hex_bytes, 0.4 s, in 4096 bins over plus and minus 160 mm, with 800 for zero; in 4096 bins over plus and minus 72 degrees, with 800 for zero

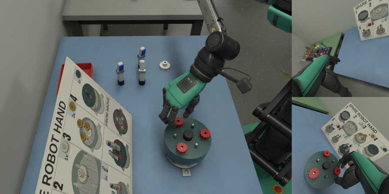R 101 568 382, 1 100 0, -86 1 -50, 31, tips 15 24 124, 24 70 125, 6 70 125, -10 40 66, -22 40 59. L 342 445 76, 0 100 0, 75 0 66, 96, tips 15 12 123, 21 -106 124, 4 -106 125, -12 -107 122, -28 -104 102. Base. Camera 686, 2 78 62, 100 -2 0

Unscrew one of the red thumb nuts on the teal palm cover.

80780F845807802D6ABAA7FF8297F98007CD8008007CF801800800800800800800800800800800800800000800800800800800800800800800800800800800800800800800800
